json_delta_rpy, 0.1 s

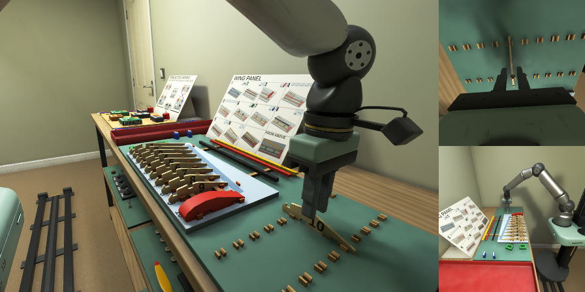R 565 -260 54, 0 0 -100, -100 0 0, 21. Camera 265 -420 250, 54 78 -30, 82 -57 1

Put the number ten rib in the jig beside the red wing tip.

{"arm": {"position": {"x": 0.6, "y": 0.0, "z": -1.0}}}
